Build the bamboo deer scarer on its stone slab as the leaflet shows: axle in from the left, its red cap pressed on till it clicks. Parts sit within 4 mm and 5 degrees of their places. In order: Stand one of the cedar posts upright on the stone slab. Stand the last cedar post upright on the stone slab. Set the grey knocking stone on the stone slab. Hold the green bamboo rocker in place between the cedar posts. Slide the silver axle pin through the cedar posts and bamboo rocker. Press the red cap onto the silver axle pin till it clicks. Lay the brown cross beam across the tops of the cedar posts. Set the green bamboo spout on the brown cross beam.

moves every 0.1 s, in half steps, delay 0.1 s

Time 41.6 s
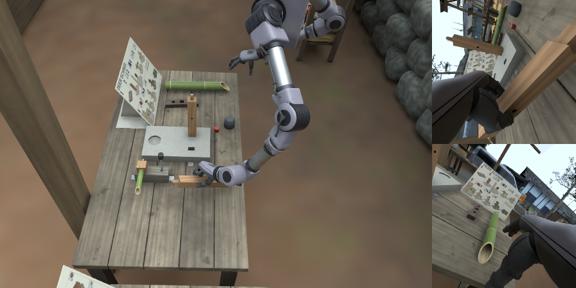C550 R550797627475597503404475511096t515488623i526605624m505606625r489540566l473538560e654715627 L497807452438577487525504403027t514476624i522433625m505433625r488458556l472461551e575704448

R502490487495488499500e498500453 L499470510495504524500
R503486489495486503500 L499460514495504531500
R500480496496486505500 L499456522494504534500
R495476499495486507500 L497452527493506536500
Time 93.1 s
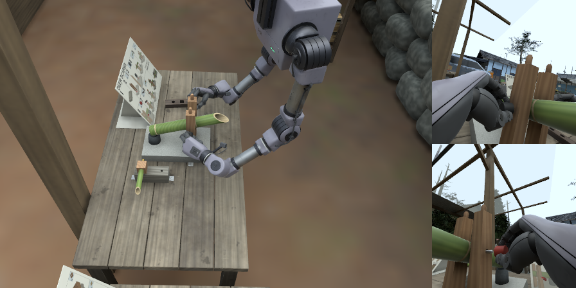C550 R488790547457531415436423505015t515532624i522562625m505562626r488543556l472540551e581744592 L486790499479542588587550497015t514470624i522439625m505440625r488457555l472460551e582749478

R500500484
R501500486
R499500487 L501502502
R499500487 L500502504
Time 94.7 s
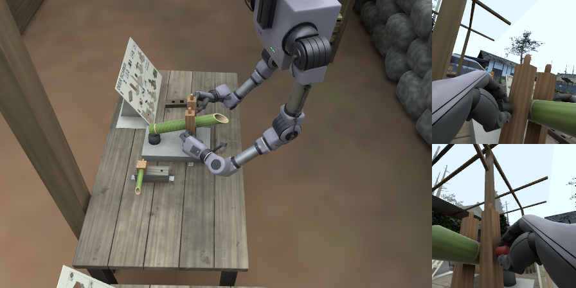C550 R489790539456529415436424507014t511533623i522560624m505562626r488543556l472540551e581744587 L486789500478543588587550497015t511470623i522440624m505439624r488457555l472460551e583749479

R497502499 L501504506
R499502505 L501504502
R499502505 L500504496
R500502507 L499504491
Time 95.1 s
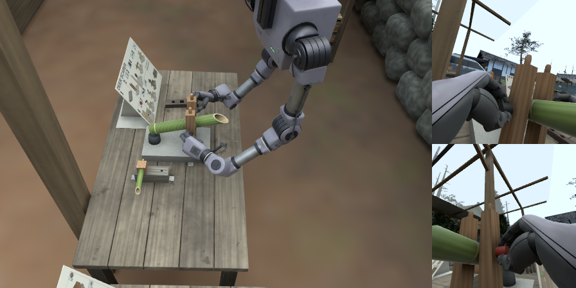C550 R489790540457529415436424507014t511532624i522560624m505562626r488543556l472540551e581744588 L486789500478542588587550497015t512470624i522440625m505439625r488457555l472460551e583749479

L499504491
L499504491
hold
Lt506458478
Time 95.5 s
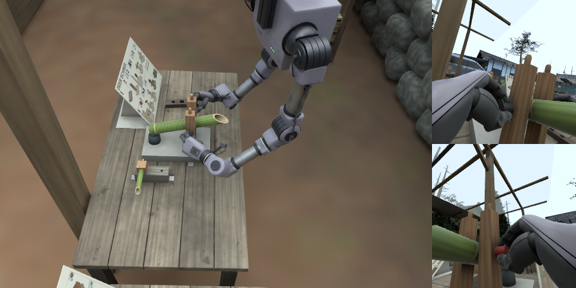C550 R488790540457529414436424507014t513533624i522561625m505562626r488543556l472540551e580744588 L486790499479542588587550497015t513470624i522440625m505439625r488457555l472460551e582749478

hold
Rt507542477
hold
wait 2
R501502506 L500502500
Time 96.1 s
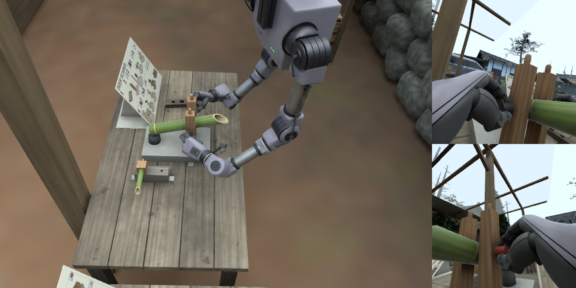C550 R488790540457529414436424507014t513532624i522561625m505562626r488543556l472540551e580744588 L486790499479542588587550497015t512470624i522440625m505439625r488457555l472460551e582749478

L501502506
R502502511t506542477 L502504508
R503502512 L501504509
hold
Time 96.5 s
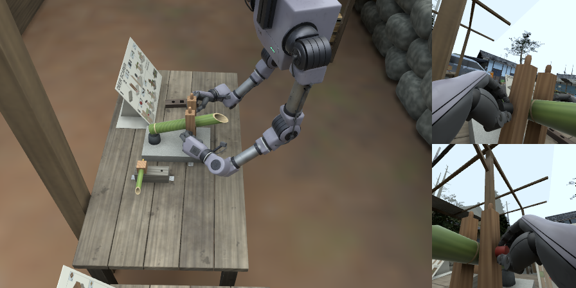C550 R488790541457529414436424507014t512533624i522561625m505562626r488543556l472540551e580744588 L486789500479542588587550497015t512470623i522440625m505439625r488457555l472460551e582749479

L502506503
R501504502 L503506498
R501504497t505533485i499484494m500481491 L501506495t504468487i499517494m500516493
R502502499t501512496i500494498m500493497 L501506495t501488497i500506498m500506498
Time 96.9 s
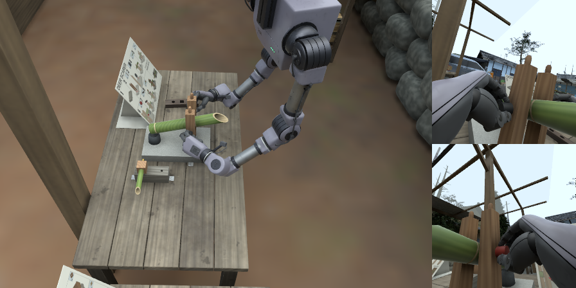C550 R488790541457528414436424507014t511533624i522561625m505563626r488543556l472540551e580744588 L486789500478542588586550497015t512470623i522440625m505439625r488457555l472460551e583749479

Rt500499500i500501500m500501500 L502504496t500501500i500499500m500499500
L502504499
Ri500501500 Li500499500
Rt500500499m500500499 Lt500500499m500499500
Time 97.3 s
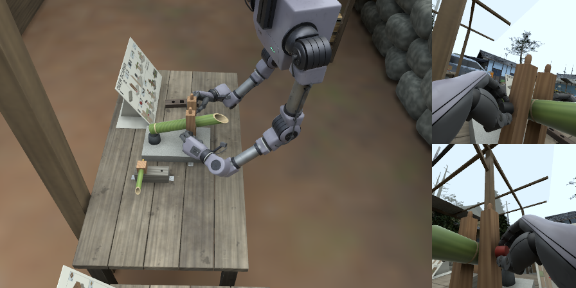C550 R488790541457529415436424507019t511530624i522563625m505565627r488543556l472540551e580744588 L487790500479542588587550497020t512472624i522437625m505437625r488457555l472460551e583749479

Rt500498499i500502499m500502499 Lt500502500i500498500m500497500
Rt501493500i501507500m500505499r500499503l500499502 Lt501506500i501494500m500493500r500501503l500501502
R501500502t502489501i501512500m500509499r500499505l500499504 Lt502509500i501488499m500491500r500503506l500501504
Rt503489501i501513501m500509500r500499505l500499504 Lt503509500i501486499m500490500r500502507l500501504
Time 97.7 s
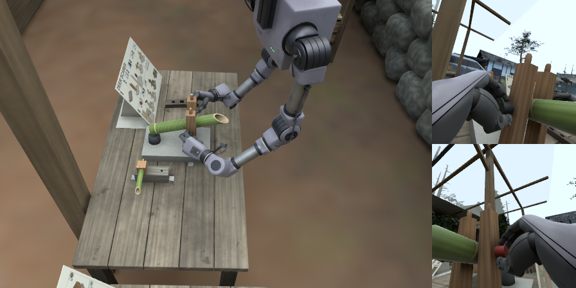C550 R489790541457529415436424507026t512527623i522568625m505568626r488542557l472540552e581744588 L487790500479542588587550497027t512476624i522434625m505433625r488458557l472460552e582749478

Rt502493501i501507501m500506500r500499505l500499505 Lt502505500i501487499r500502506l500501505
Ri500501500r500499505l500499504 Li501494500r500500505l500501504
Rr500498504l500499504 Li500501501l500501504
Rr500499503 Lt500499501i500504501r500500502l500501502
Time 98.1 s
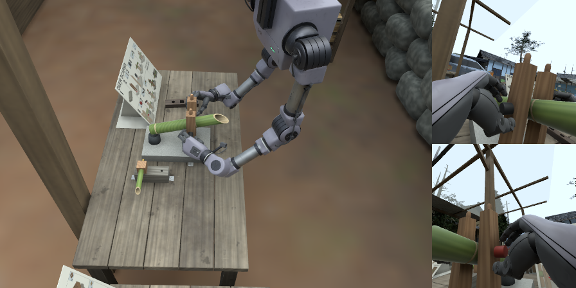C550 R489790541457529415436424507044t514518625i523576625m505576626r489541564l473538557e581744588 L487790500479542588587550497045t515482624i523420624m505425625r489460564l473462558e582749478

Rt501501500
hold
Li500501500
hold
